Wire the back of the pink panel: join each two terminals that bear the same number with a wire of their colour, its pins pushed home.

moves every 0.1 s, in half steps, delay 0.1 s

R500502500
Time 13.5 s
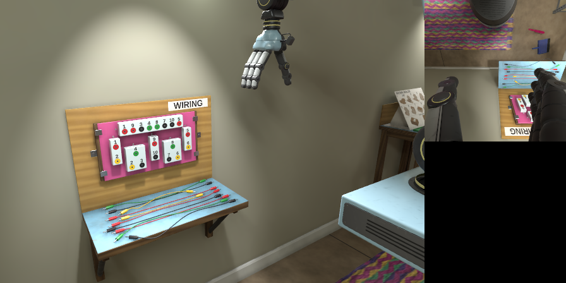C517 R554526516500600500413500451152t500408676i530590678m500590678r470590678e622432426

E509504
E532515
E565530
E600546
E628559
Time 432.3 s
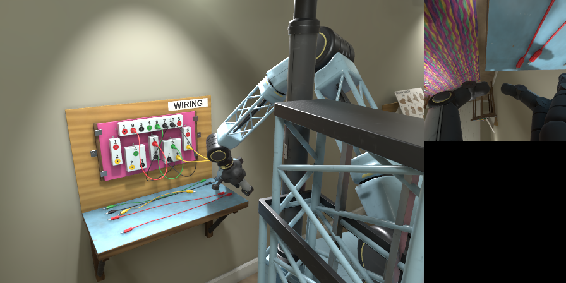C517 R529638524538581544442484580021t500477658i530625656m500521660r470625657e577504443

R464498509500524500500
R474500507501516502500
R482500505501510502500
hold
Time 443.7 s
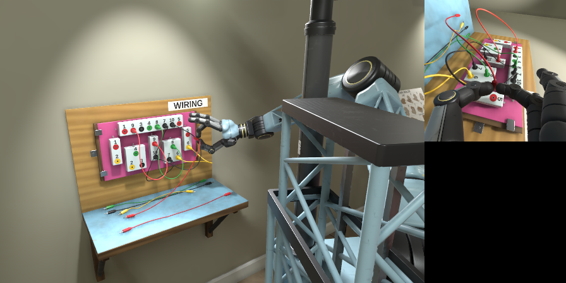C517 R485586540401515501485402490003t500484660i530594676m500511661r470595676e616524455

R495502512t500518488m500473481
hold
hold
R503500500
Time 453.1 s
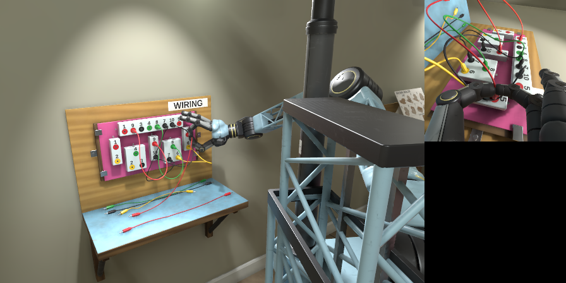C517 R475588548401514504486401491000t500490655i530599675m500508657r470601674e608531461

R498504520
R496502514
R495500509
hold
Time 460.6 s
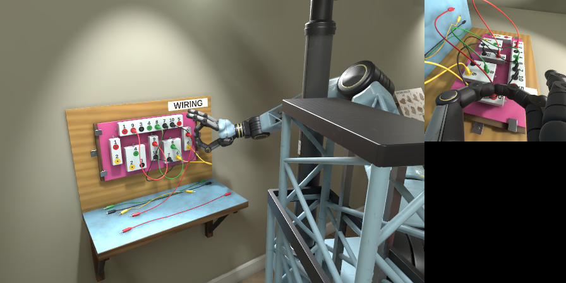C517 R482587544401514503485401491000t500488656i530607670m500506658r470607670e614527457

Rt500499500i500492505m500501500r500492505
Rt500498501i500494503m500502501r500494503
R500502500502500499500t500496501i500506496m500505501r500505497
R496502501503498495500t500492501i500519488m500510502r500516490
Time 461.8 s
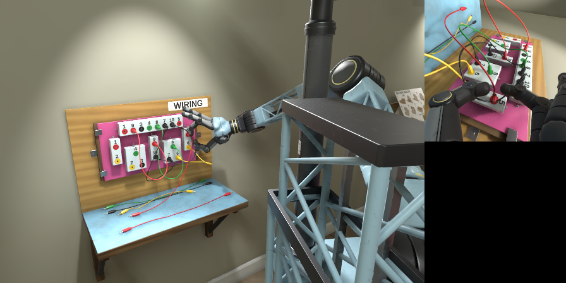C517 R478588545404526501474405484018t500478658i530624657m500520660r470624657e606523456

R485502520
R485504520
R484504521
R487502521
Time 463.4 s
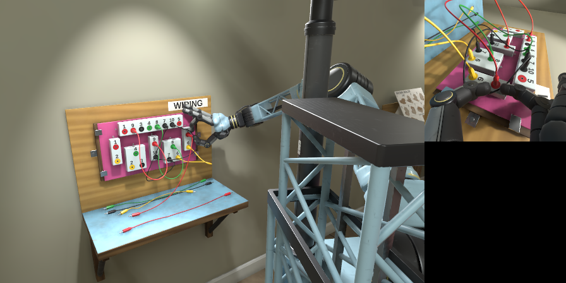C517 R479586555404528501472405483016t500479658i530624657m500519660r470624657e601528460

R517500476
R509502477
R494508477
R482510481
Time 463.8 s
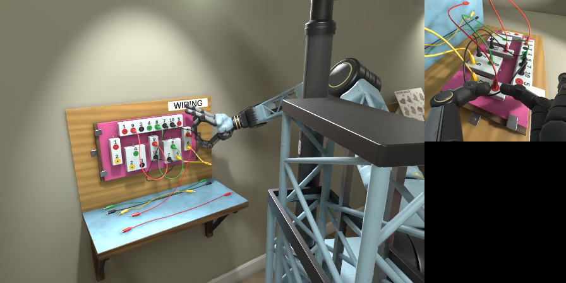C517 R481586551404528501473405483016t500479658i530624657m500519660r470625657e604525457

R480510485
R484506490
R492504494
hold
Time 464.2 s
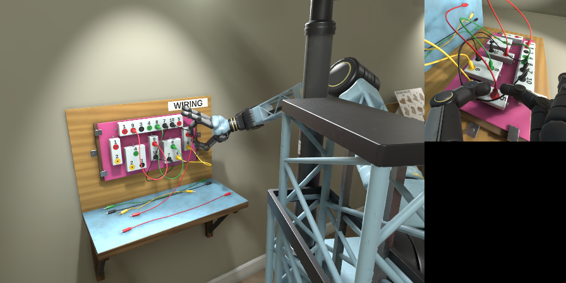C517 R477588548404528501473405483016t500479658i530624657m500519660r470625657e603524457

hold
Rt500501500m500499500
R501502502t500504500m500496500
Rt500505500m500495500
R501502502t500505500m500495500
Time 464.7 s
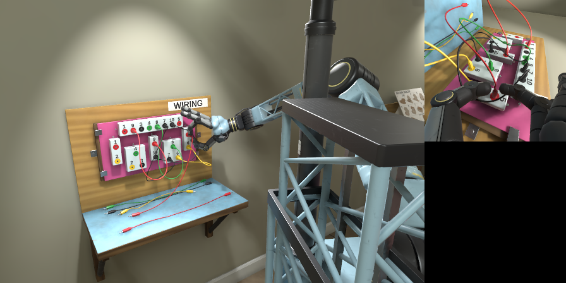C517 R477588548404528501473405483012t500481658i530624657m500517660r470625657e603524457

R500500503t500504500m500495500
R497500505t500504500m500495500
R494502508t500504500m500495500
R492502509t500500499m500499499
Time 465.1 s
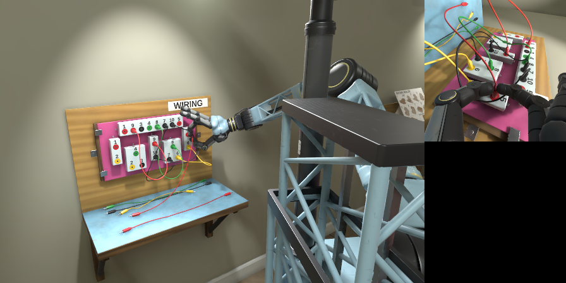C517 R476588549404528501473405483003t500485658i530624657m500512660r470625657e602525458

R490504510t500505496i500497503m500490494r500498501
R490504510t500511493i500494505m500481488r500495504
Rt500515491i500493506m500475484r500493506
Ri500492506r500492506
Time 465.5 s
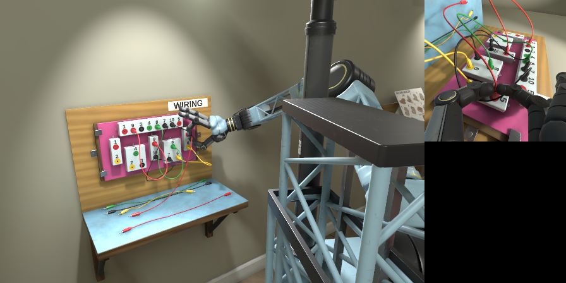C517 R475588550404528501473405483001t500486656i530621660m500511658r470621660e601526458

Ri500492506m500476486r500492506
Ri500492506r500492506
Ri500492505r500492505
Ri500492505r500492505
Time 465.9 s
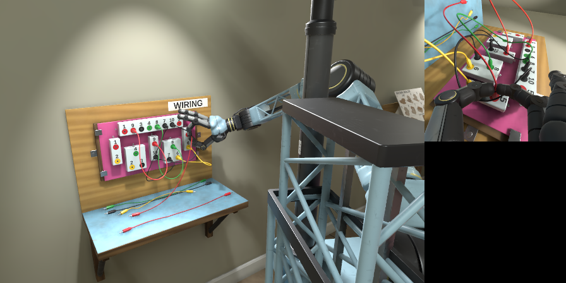C517 R475588550404528501473405483000t500487656i530612667m500511658r470612667e601526458

R497500513i500492505r500492505
R497496518i500492505r500492505
R494494518i500492504r500492504
R489492515i500493503r500494503
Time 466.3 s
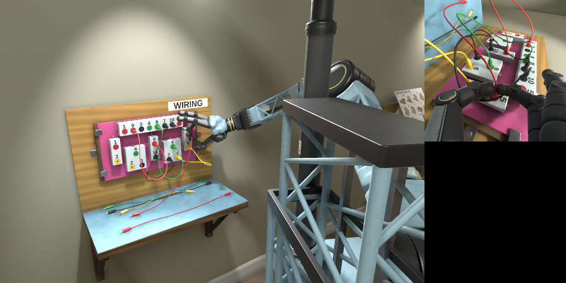C517 R475588550404527501473405483001t500486656i530602673m500510658r470605672e601526459

R486496514
R485502513i500497502r500493503
R487508513
R490514516
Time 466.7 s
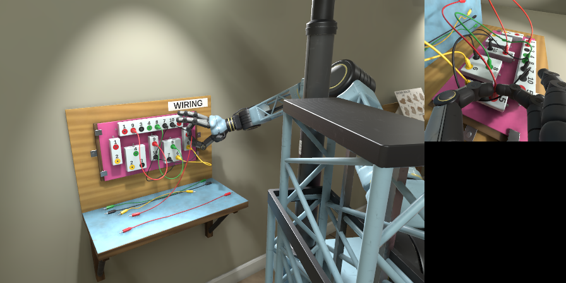C517 R475588550404527502473405483000t500486655i530596676m500510658r470603672e601526458

R494516518m500478487r500492504
R498516520
R501512520
R502506522
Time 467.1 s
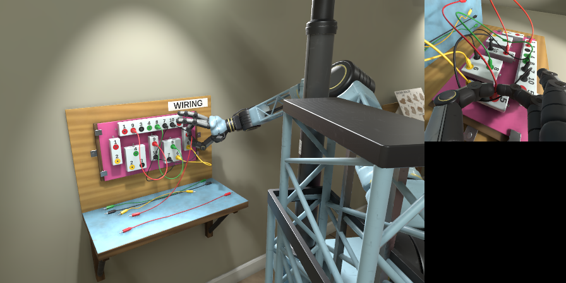C517 R475588550404527502473405483000t500487655i530595677m500511657r470605671e601526459

R500504516e484512508
R498502510
hold
hold
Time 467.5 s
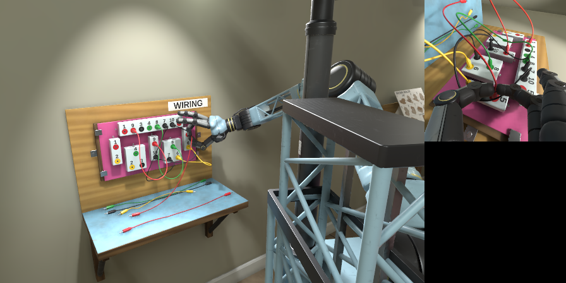C517 R475588550404527502473405483000t500487656i530595677m500510658r470604671e601526459

R499504506
R503504503
R504506502
R504508505
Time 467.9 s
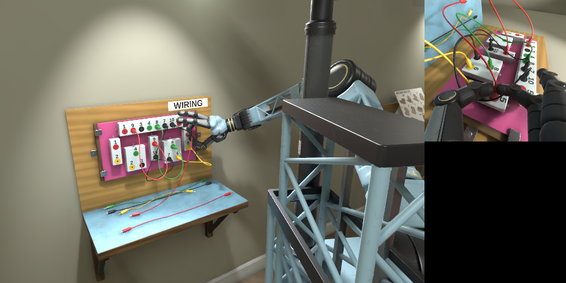C517 R475588550404527502473405483000t500487656i530595677m500510658r470604671e602526458

R497508513
R494510518
R494512521
hold
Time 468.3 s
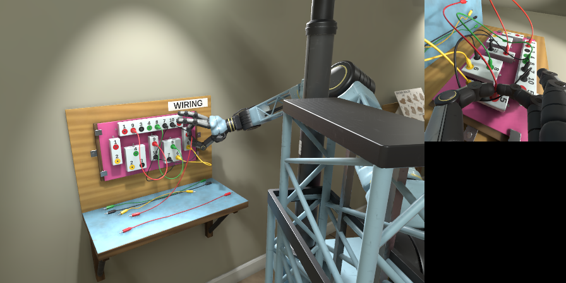C517 R475588550404527501473405483000t500487655i530595677m500511658r470604671e601527459

R491510518
R489506515
R487502513
R487500513
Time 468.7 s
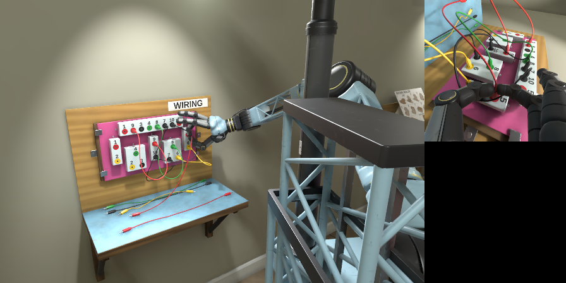C517 R475588550404527502473405483000t500487655i530595677m500510658r470604671e601526459

R489496515
R493494516
R498496520
R501502523
hold
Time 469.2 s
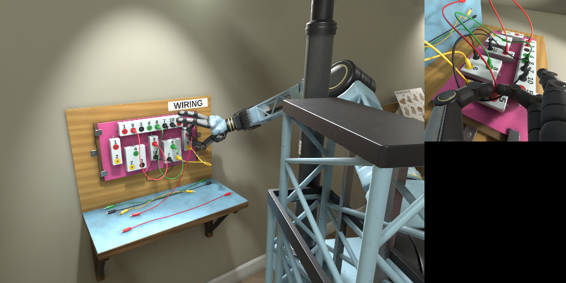C517 R475588550404527502473405483000t500486655i530595677m500510658r470603672e601526459

hold
R494504518
R490506516
R493506514
R496504511
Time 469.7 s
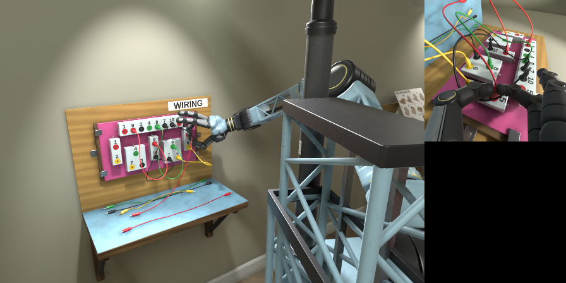C517 R475588550404527502473405483000t500486655i530595677m500510658r470603672e601526459

hold
hold
R502504506
R503504500
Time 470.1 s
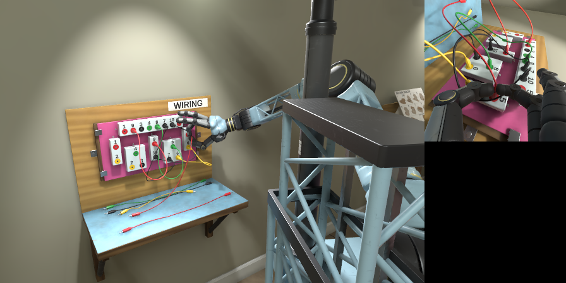C517 R475588550404527502473405483000t500486655i530595677m500510658r470603672e601526458

R503502500
R501500502
R495500509
R490500516
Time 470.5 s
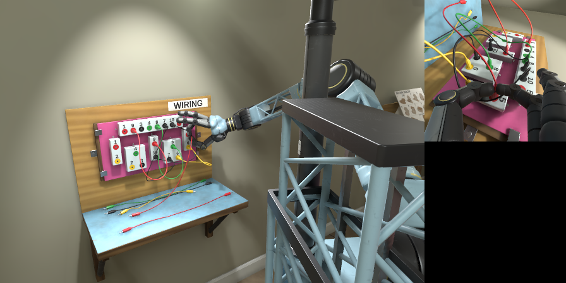C517 R475588550404527501473405483000t500486656i530595677m500510658r470603672e601525458

R488498517
R491496518
R495498519
R501502523
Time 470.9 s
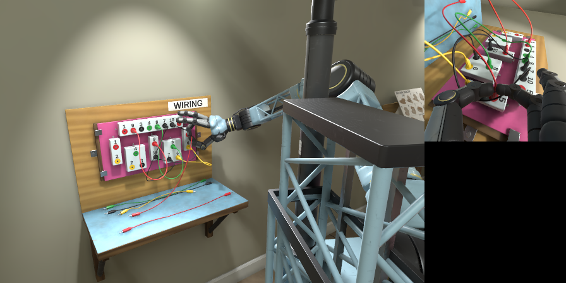C517 R475588550404527502473405483000t500486656i530595677m500510658r470603672e601526458

R501506523
R501508523e482518512
R497512521
R494516518
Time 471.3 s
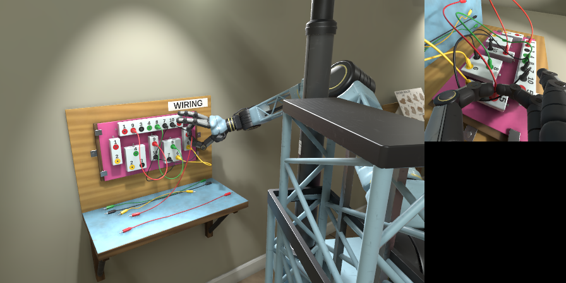C517 R475588550404527502473405483000t500486655i530595677m500510658r470603672e601526459

R490512516
R486506514
hold
R489504515
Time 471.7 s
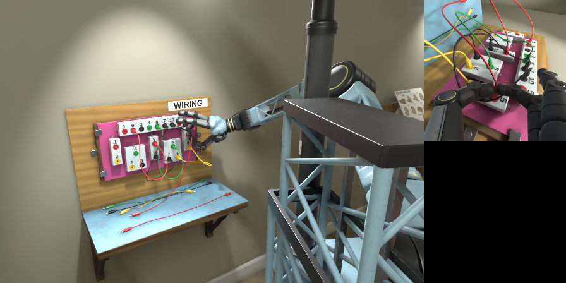C517 R475588550404527502473405483000t500487655i530595677m500510658r470604671e602527459

R493504516
R498502520
R497502515
R499502511
hold
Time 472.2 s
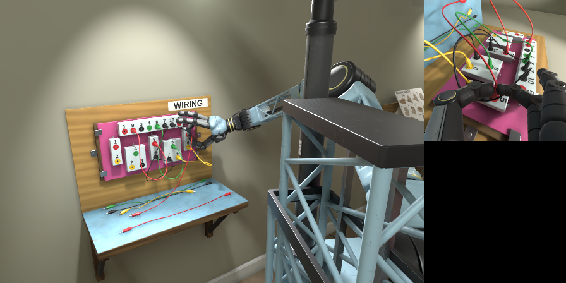C517 R475588550404527502473405483000t500487655i530595677m500510658r470604671e602526459

hold
hold
R496504511e470502504
Re460496499
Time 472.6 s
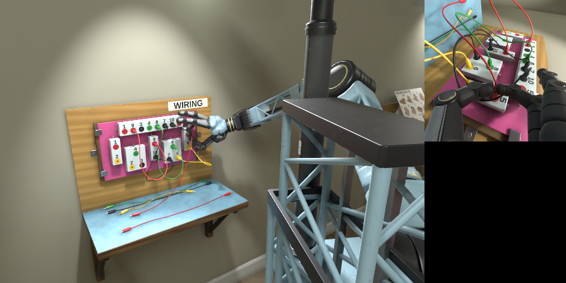C517 R475588550404527502473405483000t500487655i530595677m500510658r470604671e601526459

Re453492497
Rr500494503e453494497
R498504510t500509495i500505497m500483490r500497502
R501504507t500499499i500516491m500497497r500509495
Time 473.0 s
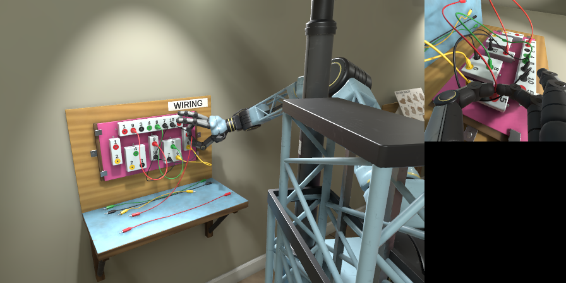C517 R475588550404527502473405483000t500487655i530595677m500510658r470604671e597524457

R505502503t500490502i500526483m500510501r500518488
R513502497t500489502i500522485m500512502
R532500489t500489503i500515488m500513503r500512490
R552500478t500494502m500507502
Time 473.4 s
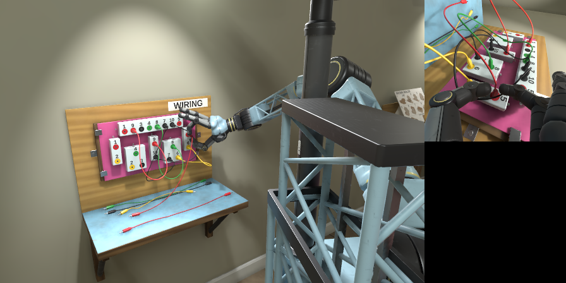C517 R476588550404528502473405483017t500479657i530620661m500519659r470621661e597523457

R566502464503500497500t500498501m500502501
R570510447503500495500m500499500
R559510423507498489500
R540510404511498485500
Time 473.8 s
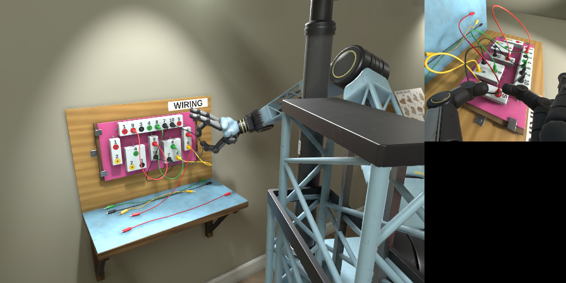C517 R489589541405530503470406482025t500475658i530624657m500523660r470624657e605516451

R516508391516496482500
R498510388519496479500
R481510399522498477500
R471512408525500474500
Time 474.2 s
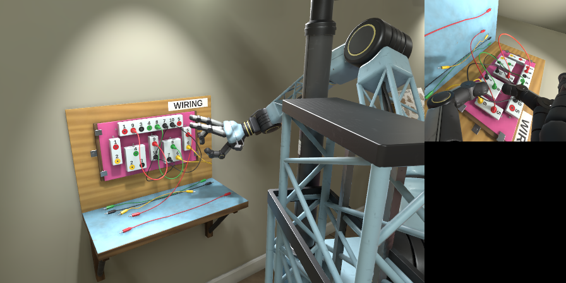C517 R491591520409541506459414470024t500475658i530624657m500523660r470624657e607500436

R464512418527500473500
R458514423528500471500e455452436
R451514429530500473500e454462444
R447518432531500475500
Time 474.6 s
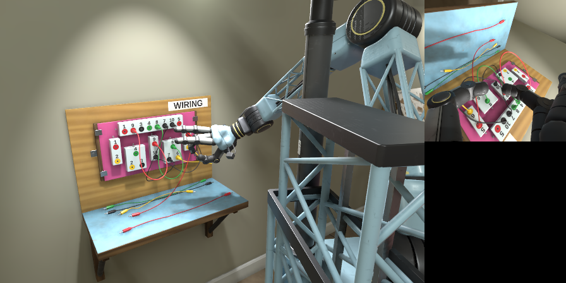C517 R483594504418555516445430455024t500475658i530624657m500523660r470624657e600488421

R441522435532498476500
R438524437532496476500e470494491
R443522446529494479500e487510519
R451520460526494484500e509530549
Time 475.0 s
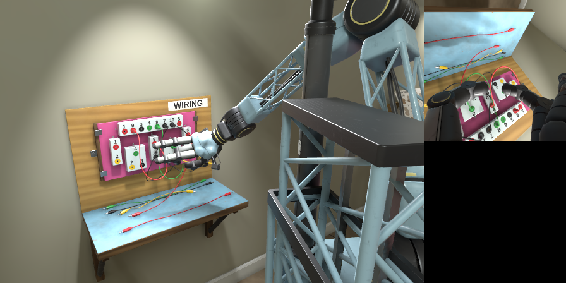C517 R471598491428563528435452440024t500475658i530624657m500523660r470624657e595484414

R458520468523492487500e527548576
R460522471525488487500e518554581
R454520473530484486500e491546567
R451522475531482485500e456530541
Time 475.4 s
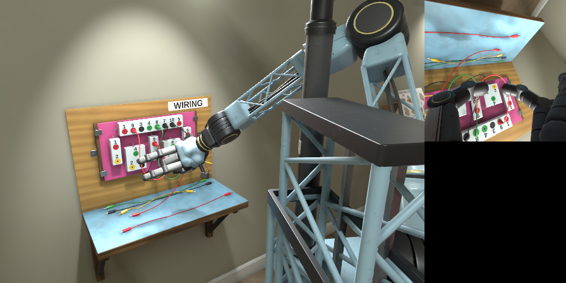C517 R461602485432565534436471429024t500475658i530624657m500523660r470624657e601491425

R452524477529482481500e434514521
R458526483526484478500e415498497
R460524486525484477500
R463522489522484474500e408492483
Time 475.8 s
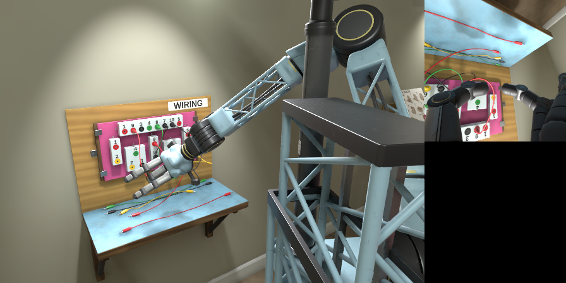C517 R452607482437567539443495418024t500475658i530624657m500523660r470624657e592495430

R466522494518484472500e424508503
R470524499513484471500e446528529
R474524500507484471500e456540541
R477524503503482472500
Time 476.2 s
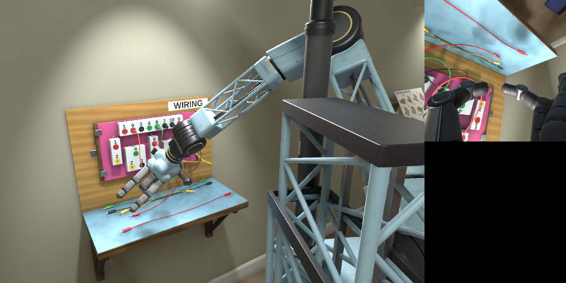C517 R445611481446574541454515412024t500475658i530624657m500523660r470624657e579495430

R477524506501480470500
R478528511499478470500
R477530513494476474500
R479534515489476480500
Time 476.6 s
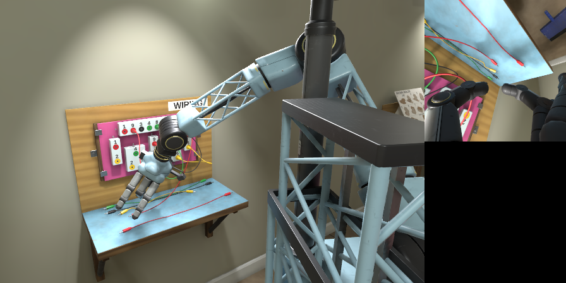C517 R440617482457584534472523407024t500475658i530624657m500523660r470624657e574504439

R476540515484476490500
R470548511480476501500
R469554510476476512500e494602572
R469556510473476517500e493596560
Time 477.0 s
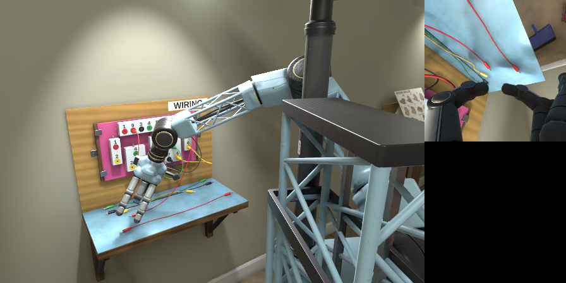C517 R434626484458589516489512401024t500475658i530624657m500523660r470624657e573521454

R468554508474478519500e489596553
R471550509477480519500e487594547
R479538507483486514500
R487522503489490509500
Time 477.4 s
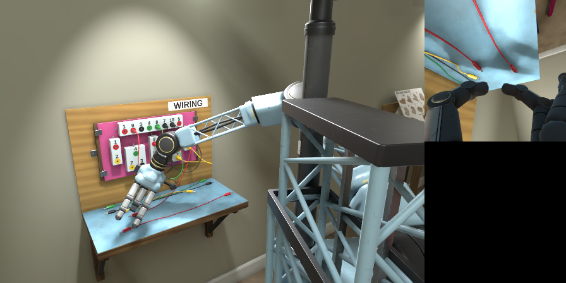C517 R427636485447584493504494400024t500475658i530624657m500523660r470624657e574540465

R494510499
hold
R503500500500500503500
hold
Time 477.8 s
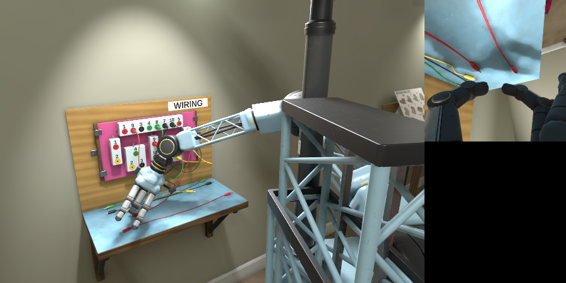C517 R426638485445583489507491401024t500475658i530624657m500523660r470624657e574547469

hold
hold
R501504504500502500500
R500512513
R498524525500504500500
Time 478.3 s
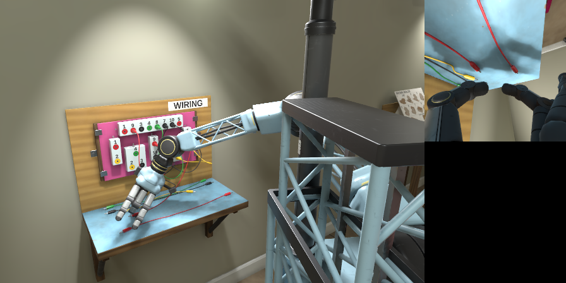C517 R426638486444582489507491401024t500475658i530624657m500523660r470624657e575548469

R496534537500504500500
R495538541500504500500
R496536539500504500500
R497532531
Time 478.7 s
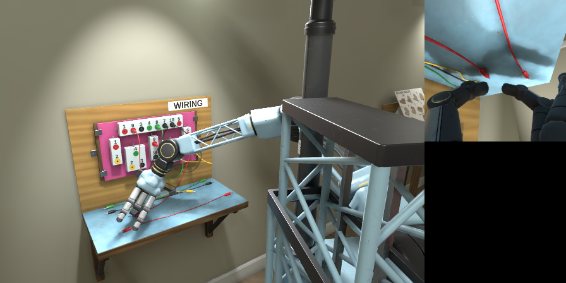C517 R425644492444582490505491401024t500475658i530624657m500523660r470624657e573553470

R499528521
R500524510
R501520502
R502514499
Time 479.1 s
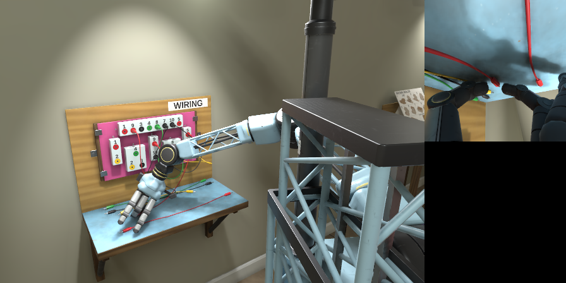C517 R424650497444583490503491401024t500475658i530624657m500523660r470624657e571558472

R503508500
R503508500
hold
Ri500498502
hold
Rt500500501i500500501m500498500
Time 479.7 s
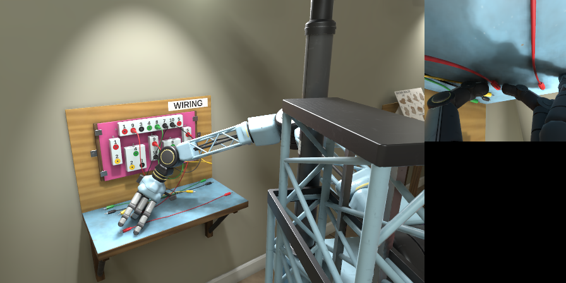C517 R424651497444582491503491400023t500476657i530624657m500523660r470624657e570559472

Rt500504501m500495500
R503506497500502500500m500495500
Rm500495500
Rt500503501m500495500
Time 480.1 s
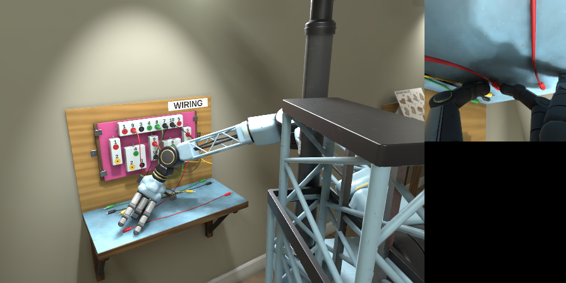C517 R424651497444583492503492400016t500479657i530625657m500518660r470624657e570558472

Rt500503501m500495500
Rt500503500m500495499
Rt500504500m500494500
Rt500504500m500495500
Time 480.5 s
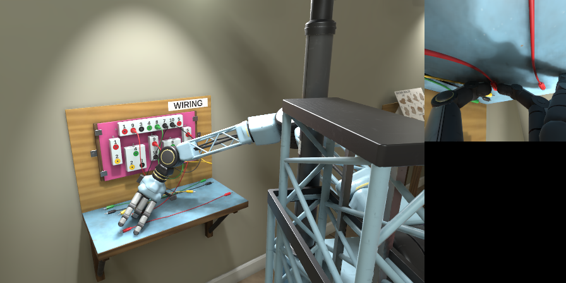C517 R424651497444583492502492400008t500481658i530625657m500513660r470624657e570558472

Rt500499500m500499500
Rt500501499i500498502m500496497r500498502
Ri500497503r500496504
R502506499t500503499i500496503m500494497r500495504
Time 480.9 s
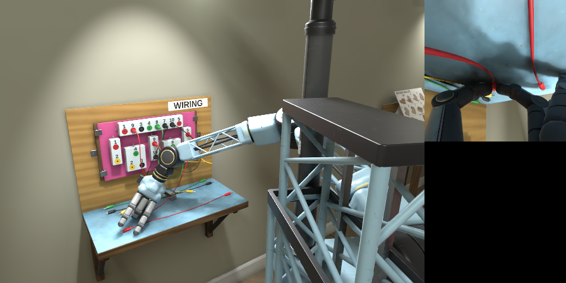C517 R424651497444583491503491400005t500482657i530625657m500511660r470624658e570558472

Ri500496504r500495505
Rt500504499i500495504m500494497r500495504
Ri500493506m500493497r500496503
Rt500505498m500492496
